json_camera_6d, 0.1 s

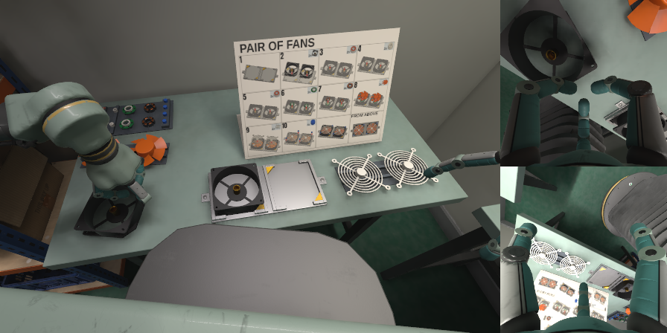R 377 62 383, 0 57 82, -99 13 -9, 142, tips 0 -82 147, 71 41 147, -71 41 147. L -262 60 537, 0 57 82, 13 -82 56, 24, tips 0 20 132, 17 -10 132, -18 -10 132. Base. Camera 545, 0 -58 -82
{"right": {"position": [0.377, 0.062, 0.383], "rotation": [0.155, 0.809, -0.567, -0.988, 0.127, -0.089], "gripper": 0.142, "thumb": [0.000, -0.082, 0.147], "index": [0.071, 0.041, 0.147], "middle": [-0.071, 0.041, 0.147]}, "left": {"position": [-0.262, 0.060, 0.537], "rotation": [-0.992, -0.107, 0.072, 0.129, -0.817, 0.562], "gripper": 0.024, "thumb": [0.000, 0.020, 0.132], "index": [0.017, -0.010, 0.132], "middle": [-0.018, -0.010, 0.132]}, "base": [0.000, 0.000, 0.000]}

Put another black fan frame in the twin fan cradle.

{"right": {"position": [0.377, 0.062, 0.383], "rotation": [0.155, 0.809, -0.567, -0.988, 0.128, -0.088], "gripper": 0.142, "thumb": [0.000, -0.082, 0.147], "index": [0.071, 0.041, 0.147], "middle": [-0.071, 0.041, 0.147]}, "left": {"position": [-0.318, 0.076, 0.531], "rotation": [-0.975, -0.183, 0.128, 0.223, -0.798, 0.560], "gripper": 0.024, "thumb": [0.000, 0.020, 0.132], "index": [0.017, -0.009, 0.132], "middle": [-0.018, -0.010, 0.132]}, "base": [0.000, 0.000, 0.000]}
